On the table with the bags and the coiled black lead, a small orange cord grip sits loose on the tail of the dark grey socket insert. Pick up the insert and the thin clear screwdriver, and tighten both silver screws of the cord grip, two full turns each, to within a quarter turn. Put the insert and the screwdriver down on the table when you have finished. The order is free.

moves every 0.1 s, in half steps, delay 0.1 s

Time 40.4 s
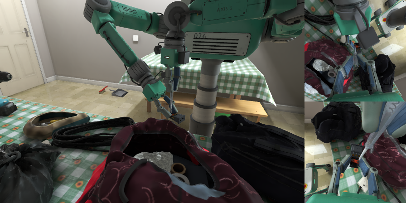C525 R519575385557557441427501431024e442486459 L518549383501600500586500552011e602486386

L503498503501610501500e499522496
L503498503501608501500
L503498503500608500500e494518500
L503496503500610500500
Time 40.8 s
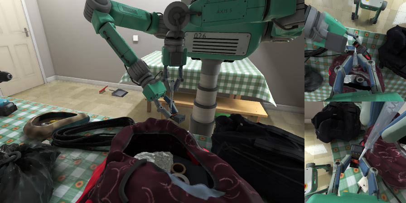C525 R519575385557557441427501431024e442486459 L518550383500600500599500486011e603488385

L503498503501610501500e496518498
L503498503501610501500
L503498503501608501500e496520498
L503496503500592500500
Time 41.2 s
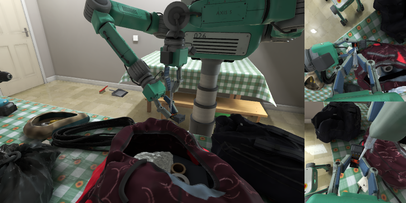C525 R519575385556557441427501431024e442486459 L518550384500600500552499415011e603491384

L503498503501572501500
L503498503501542501500
hold
hold
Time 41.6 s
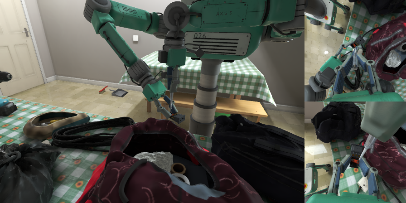C525 R519575385557557441427501431024e442486459 L518550384500600500521499402011e603491384

hold
L503490503
L503486503501496501500
L503486503501474501500e494504503
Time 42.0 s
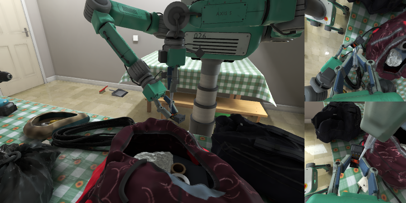C525 R519575385557557441427501431024e442486459 L518549384500600499521499402011e603490384

L504492499500446500500e494506503
L503496497500416500500e491498505
L504498499500398500500
L503498500500390500500e493492507
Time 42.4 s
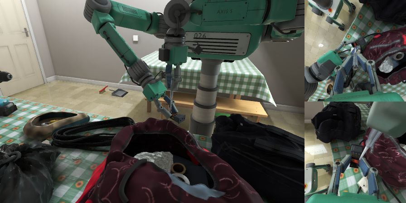C525 R519575385557557441427501431024e442486459 L518548383500600500568500427011e603489384

L503496503500388500500
L504496502500386500500e494496505
L503496500499386501500
L503496500500388500500e494496505
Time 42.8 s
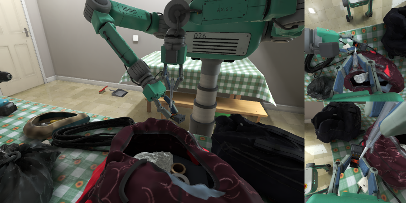C525 R519575385557557441427501431024e442486459 L518548384500600500599500489011e603487385

L504496502500388500500
L504498502500388500500e493494507
L504498502500388500500
L504496502500386500500e491492508
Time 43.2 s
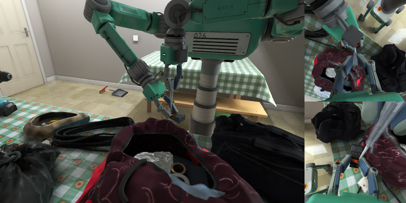C525 R519575385557557441427501431024e442486459 L518548383500600500577500564011e603484386

L504494502500386500500
L504496502500386500500e494490508
L503496500499390501500
L504498502500406500500e493496507
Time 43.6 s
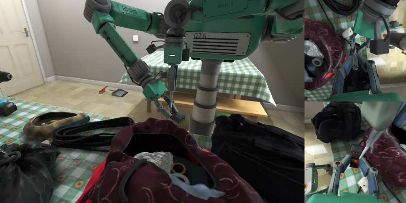C525 R519575385557557441427501431024e442486459 L518548383500600500507500600011e602481387

L504496502500426500500
L504498502500456500500
L503498500
hold
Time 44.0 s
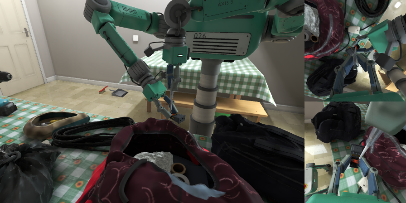C525 R519575385557557441427501431024e442486459 L518548383500600500463500593011e602479388

hold
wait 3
L504500502500504500500
L503502500500508500500
L503502500
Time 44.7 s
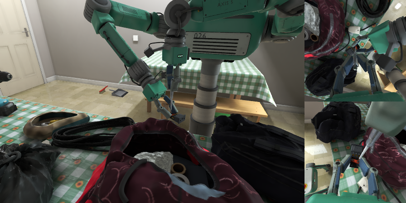C525 R519575385557557441427501431024e442486459 L518549383500600500465500594011e602480388

L503502500
L503500503
hold
L503498506
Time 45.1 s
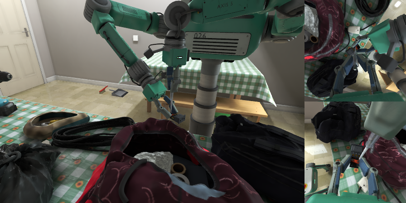C525 R519575385557557441427501431024e442486459 L518549383500600500467500594011e602480388

hold
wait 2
L504498502
L503500500
hold
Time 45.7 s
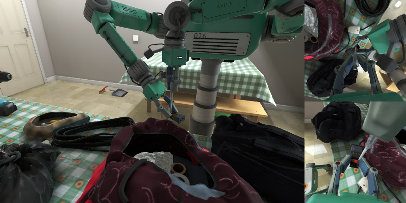C525 R519575385557557441427501431024e442486459 L518550383500600500467500594011e602480388

hold
L504498502
hold
L504498502501504501500
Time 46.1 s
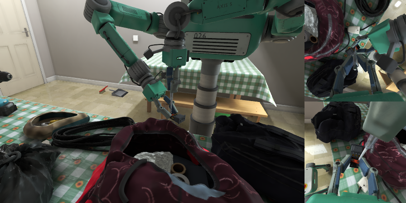C525 R519575385557557441427501431024e442486459 L518550383500600500467500594011e602480388

L504498502500528500500
L503498503500554500500e495520497
L503498503500582500500
L501498501501602501500
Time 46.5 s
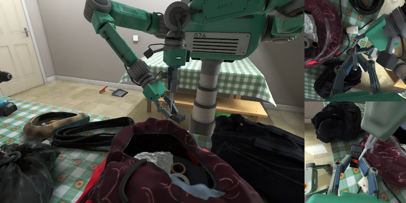C525 R519575385557557441427501431024e442486459 L518550383501600500492500600011e602482387

L503498500501610501500e497524494
L504498502500612500500
L504498502500612500500e496524496
L504498502500612500500
